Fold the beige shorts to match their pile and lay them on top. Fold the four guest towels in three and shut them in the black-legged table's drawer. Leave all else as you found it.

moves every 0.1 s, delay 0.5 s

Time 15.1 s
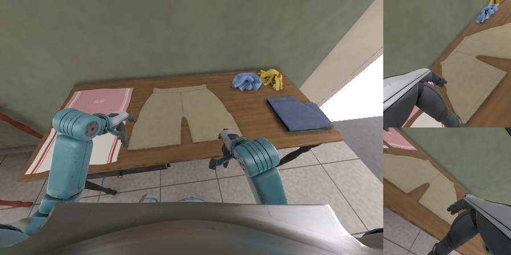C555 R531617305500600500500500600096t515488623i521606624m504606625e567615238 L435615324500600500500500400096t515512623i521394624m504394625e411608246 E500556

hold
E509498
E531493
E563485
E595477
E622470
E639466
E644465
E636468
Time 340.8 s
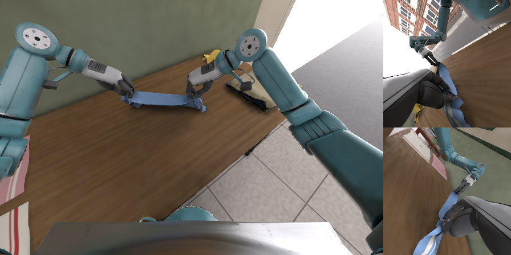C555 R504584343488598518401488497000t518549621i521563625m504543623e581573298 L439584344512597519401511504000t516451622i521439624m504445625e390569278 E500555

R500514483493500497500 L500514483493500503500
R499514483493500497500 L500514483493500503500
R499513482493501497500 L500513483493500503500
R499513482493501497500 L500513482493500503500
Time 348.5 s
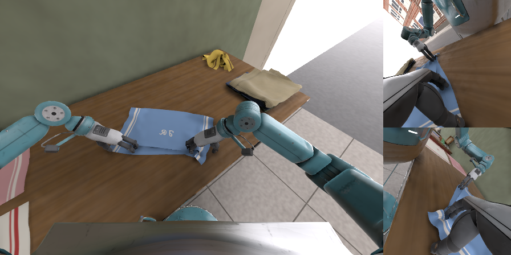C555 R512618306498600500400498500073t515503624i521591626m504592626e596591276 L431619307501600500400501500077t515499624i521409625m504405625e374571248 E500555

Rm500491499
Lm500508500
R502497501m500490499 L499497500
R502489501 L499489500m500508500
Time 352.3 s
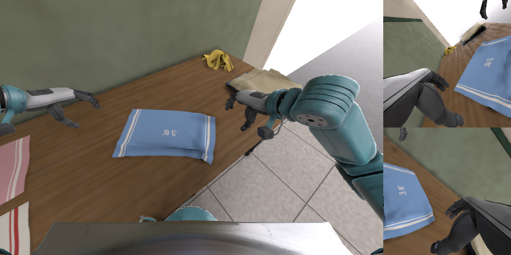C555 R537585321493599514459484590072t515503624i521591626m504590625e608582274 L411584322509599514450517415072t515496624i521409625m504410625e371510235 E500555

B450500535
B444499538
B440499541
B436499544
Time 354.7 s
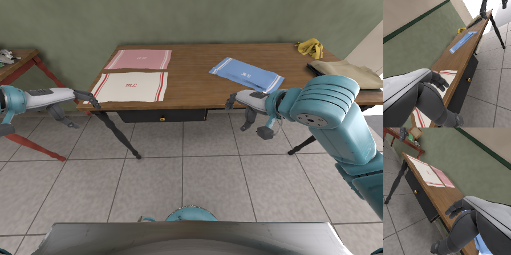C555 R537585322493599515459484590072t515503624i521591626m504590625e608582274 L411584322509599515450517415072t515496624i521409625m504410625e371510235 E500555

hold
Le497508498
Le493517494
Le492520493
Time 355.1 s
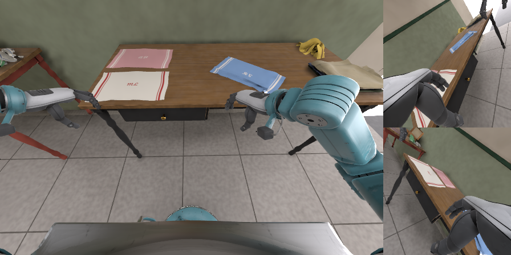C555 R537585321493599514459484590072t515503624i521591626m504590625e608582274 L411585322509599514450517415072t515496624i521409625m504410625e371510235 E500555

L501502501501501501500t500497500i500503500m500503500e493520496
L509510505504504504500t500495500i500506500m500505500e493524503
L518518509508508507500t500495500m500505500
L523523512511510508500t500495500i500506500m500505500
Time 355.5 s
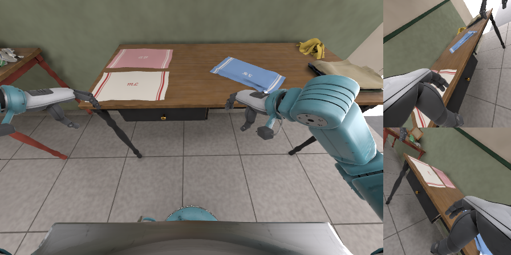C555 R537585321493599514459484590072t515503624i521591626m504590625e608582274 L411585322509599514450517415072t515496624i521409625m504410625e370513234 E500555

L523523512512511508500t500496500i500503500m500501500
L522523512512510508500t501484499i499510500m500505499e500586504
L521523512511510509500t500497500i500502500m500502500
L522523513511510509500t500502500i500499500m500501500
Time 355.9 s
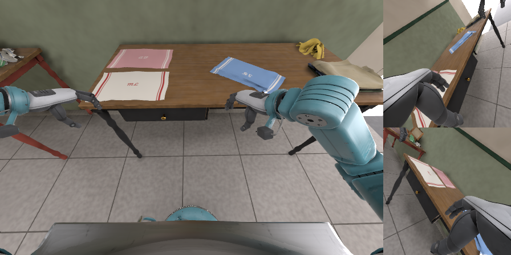C555 R537585321493599514459484590072t515503624i521591626m504590625e608582274 L414587324506598518446518418065t515493624i521413625m504413625e367523236 E500555

L523524513512510509500
L523523512512510509500
L522523512511510509500
L522524512511511508500
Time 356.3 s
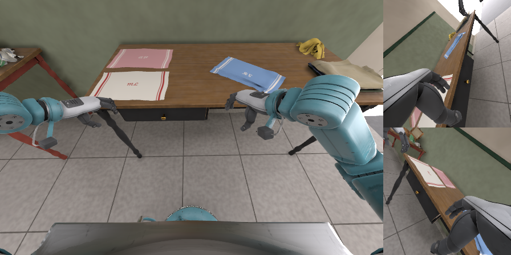C555 R537585322493599514459484590072t515503624i521591626m504590625e608582274 L423597329498594533432523430049t516483624i521421625m504418625e367554239 E500555

L522524512511511508500
L521524512511510508500
L521524512511510509500
L522524512512510509500
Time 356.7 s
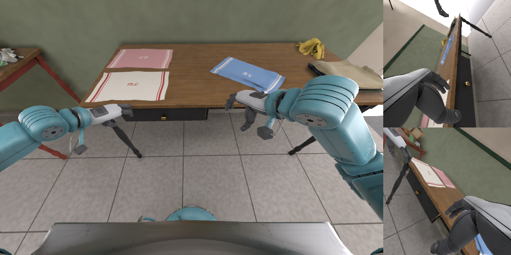C555 R537585322493599514459484590072t515503624i521591626m504590625e608582274 L432607335492587549420524445055t515488624i521418625m504418625e374572243 E500555

L522524512512510508500
L521524511511510508500
L520524512511510509500
L521524512511511509500
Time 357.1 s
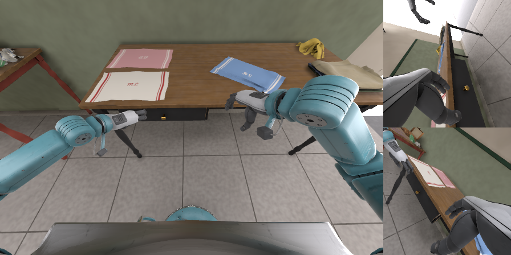C555 R537585322493599514459484590072t515503624i521591626m504590625e608582274 L441617341491577563410520462055t515488624i521418625m504418625e380582247 E500555

L521524512511511508500
L520524513511510508500
L519523512510509508500
L513514507506506505500
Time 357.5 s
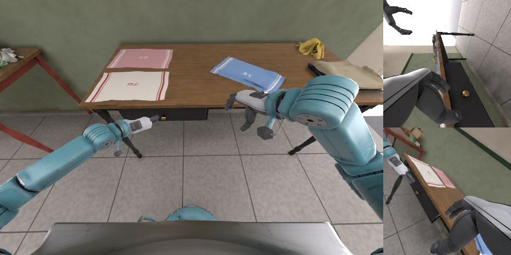C555 R537585322493599514459484590072t515503624i521591626m504590625e608582274 L450626347492564576403513478055t515488624i521418625m504418625e387589251 E500555

hold
hold
L499500500500500500500
hold
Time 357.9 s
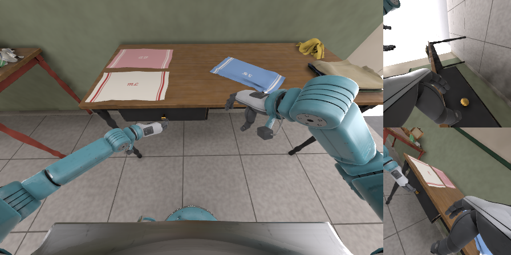C555 R537585322493599514459484590072t515503624i521591626m504590625e608582274 L459636353497550587400503495055t515488624i521418625m504418625e394592259 E500555

hold
hold
L500503506
L499507513
L499508517
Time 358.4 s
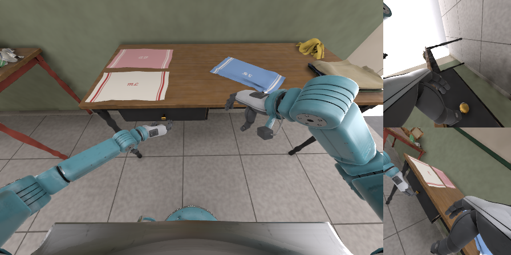C555 R537585322493599514459484590072t515503624i521591626m504590625e608582274 L461638354499547588400500498055t515488624i521418625m504418625e394592260 E500555

L499509516
L500509515
L500509515
L500508516
L499507515
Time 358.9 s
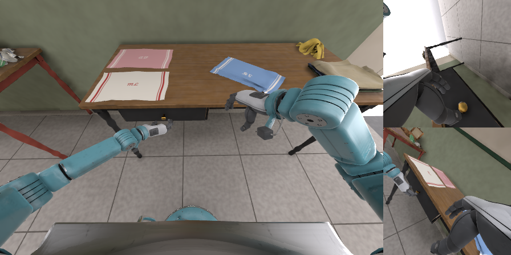C555 R537585322493599514459484590072t515503624i521591626m504590625e608582274 L461640358498547588400500498055t515488624i521418625m504418625e396591264 E500555

L499505509
L499502503
hold
hold
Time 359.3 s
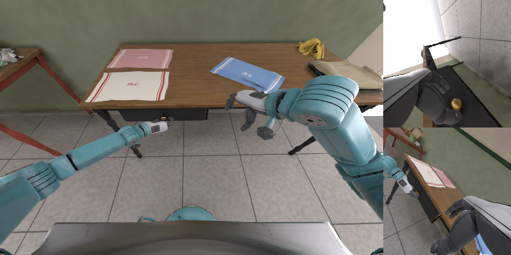C555 R537585322493599514459484590072t515503624i521591626m504590625e608582274 L461644364499547588400500498055t515488624i521418625m504418625e399588271 E500555

L500500500
L500501501
L500502503
L500502505
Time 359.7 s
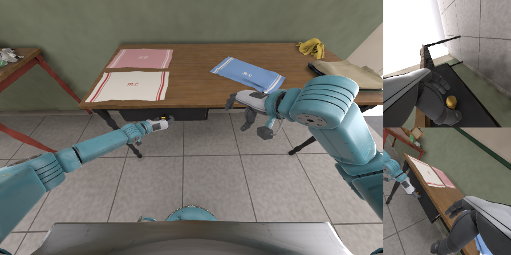C555 R537585322493599514459484590072t515503624i521591626m504590625e608582274 L460645368499547588400500498055t515488624i521418625m504418625e401587274 E500555

L500503506
L500503506
L501503505
L500502505
L500503505
L500503504
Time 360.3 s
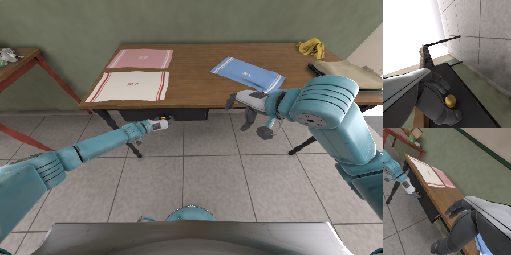C555 R537585322493599514459484590072t515503624i521591626m504590625e608582274 L460646369498547588400500498055t515488624i521418625m504418625e402586276 E500555

hold
L499501503
hold
Lm500498501
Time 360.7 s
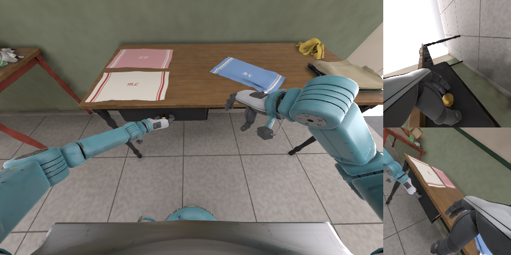C555 R537585322493599514459484590072t515503624i521591626m504590625e608582274 L460647371499547588400500498055t515488624i521418625m504418625e404586278 E500555

Lt500499500i500501500m500499501
Lt500495500i500505500m500504501
hold
Lt500495500i500505500m500504501
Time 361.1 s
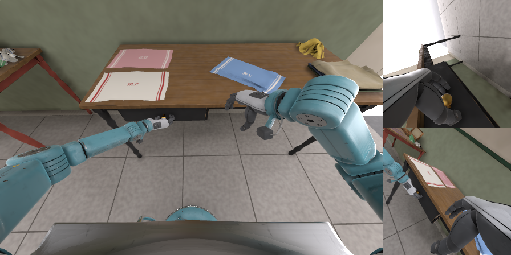C555 R537585322493599514459484590072t515503624i521591626m504590625e608582274 L460648372499547588400500499055t515488624i521418625m504419625e404585279 E500555

Lt500496500i500505500m500505500
Lt500496500i500505500
Lt500496500i500505500m500505500
Lt500496500i500505500
Lt500496500i500505500m499504500
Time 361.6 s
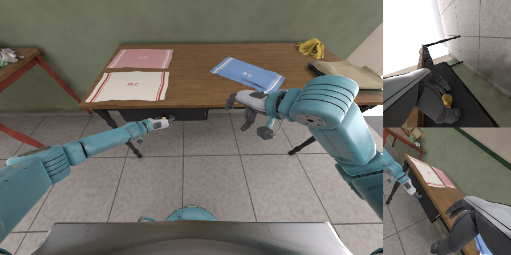C555 R537585322493599514459484590072t515503624i521591626m504590625e608582274 L460648372500547588400500499047t515484624i521423625m504420625e404585279 E500555

Lt500496500i500505500m499504500
Lt500496500i500505500m499504500
Lt500496500i500505500m500504500
Lt500496500i500505500m500504500
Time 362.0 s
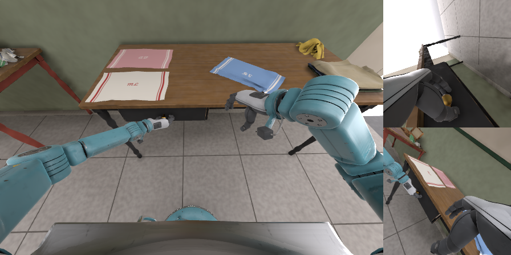C555 R537585322493599514459484590072t515503624i521591626m504590625e608582274 L460648372499547588400500499038t515480624i521429625m505423625e404585279 E500555

Lt499496500i500505500m500504500
Lt499501500i500505500m499504500
Li500505500m499504501
Lt500501500i500505500
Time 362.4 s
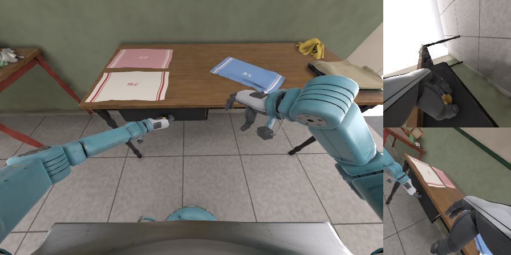C555 R537585322493599514459484590072t515503624i521591626m504590625e608582274 L460648372499547588400500499030t516475624i521435625m504425625e404585279 E500555

Li500506500m500504500
Li500506500m500505500
Li500501500m500505500
Li500500499m499505500
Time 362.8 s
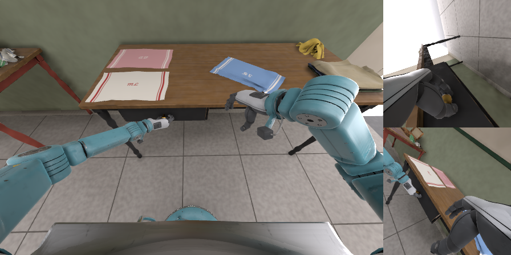C555 R537585322493599514459484590072t515503624i521591626m504590625e608582274 L460648372499547588400500499025t515475625i521441626m504427625e404585279 E500555

Lm499505500
hold
Lm500505500
Lm500505500
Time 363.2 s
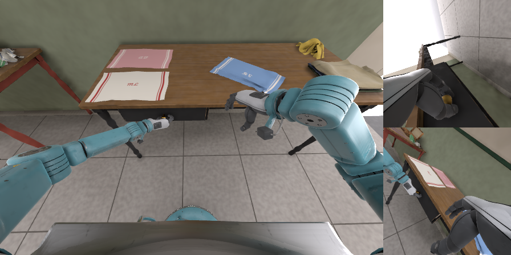C555 R537585322493599514459484590072t515503624i521591626m504590625e608582274 L461648372499547588400500499022t515475625i521445626m505430625e404585279 E500555

hold
Lm500504501
Lm500504501
Lm500505500
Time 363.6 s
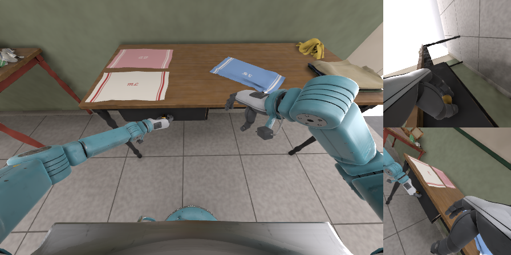C555 R537585322493599514459484590072t515503624i521591626m504590625e608582274 L461648372499547588400500499021t515475625i521444626m504434625e404585279 E500555

Lm500505500
Lm500505500
Lm500505500
Lm499505500
Lm499505500
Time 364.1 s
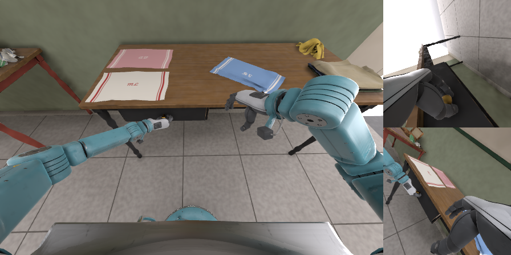C555 R537585322493599514459484590072t515503624i521591626m504590625e608582274 L461648372499547588400500499019t515475625i521444626m505438626e404586279 E500555

Lm500504501
Lt500495499i500502499m500499500
Lt502480495i499511496m500503498
Lt503467488i498519491m500507495
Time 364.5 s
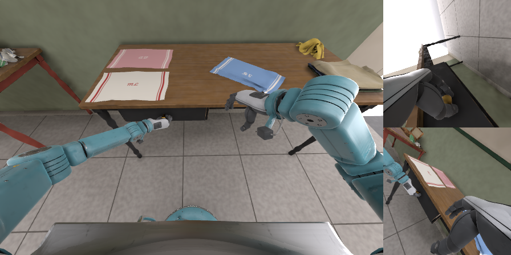C555 R537585322493599514459484590072t515503624i521591626m504590625e608582274 L460648372499547588400500499016t515475625i521444626m505444625e404586279 E500555

Lt505463483i498524487m501511494
Lt505466485i497521489
Lt506467485i497518491m501512495
hold
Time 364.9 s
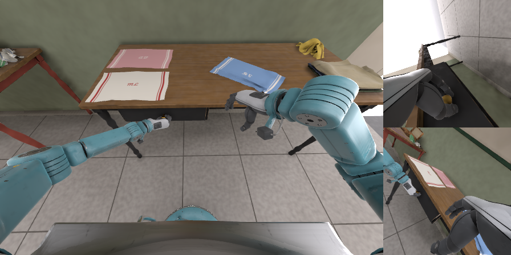C555 R537585322493599514459484590072t515503624i521591626m504590625e608582274 L460648372499547588400500499013t515473624i521444625m504447625e404586279 E500555

hold
hold
hold
L502496499
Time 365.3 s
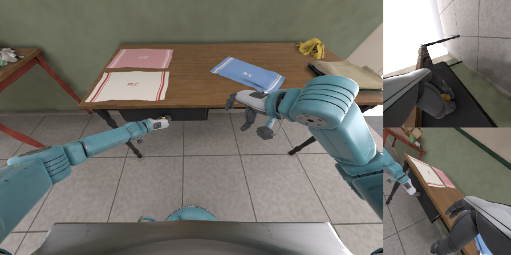C555 R537585321493599514459484590072t515503624i521591626m504590625e608582274 L460649372499547588400499499003t513467623i522450623m506448623e404585279 E500555

L502496496t509468485i498520490m497510494
L502496494
L502496493
L502495493
L502494493t511467485i498517492
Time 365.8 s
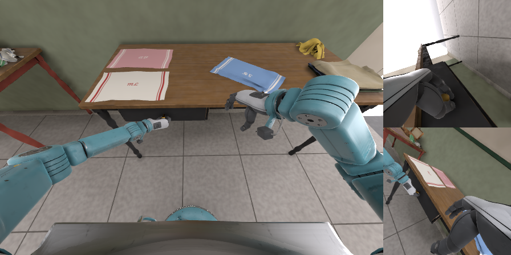C555 R537585321493599514459484590072t515503624i521591626m504590625e608582274 L460649372498547588400499498003t513467623i521449623m508450624e404586279 E500555

L502494493
L502494493
L502494493
L502494494t512467485i498519490
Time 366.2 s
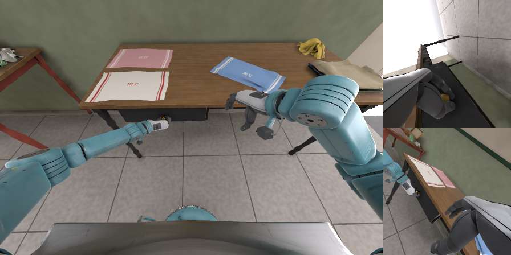C555 R537585321493599514459484590072t515503624i521591626m504590625e608582274 L460649370498547588400499498002t512467623i521451623m504449624e403587276 E500555

L502494496
hold
hold
Lt512467484i497516491
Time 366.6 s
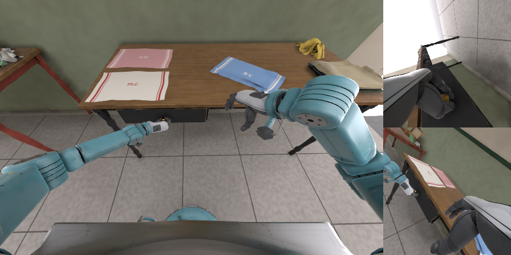C555 R537585321493599514459484590072t515503624i521591626m504590625e608582274 L460649367498548588400499498003t512467623i521449624m504449624e402588274 E500555

L502495498t507467484i497518490m500509495
L502495495501500499500
L502496493502500499500
L501496492504501499500
L501496492504501499500
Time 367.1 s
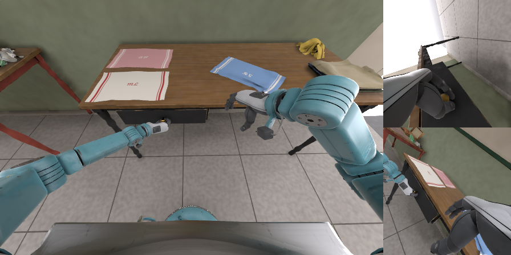C555 R537585321493599514459484590072t515503624i521591626m504590625e608582273 L460649366498547588400499498002t512467623i522451623m504449624e401589273 E500555

L501496493503500499500
L502497493503500499500
L503497492i499511494
L502497492502501499500
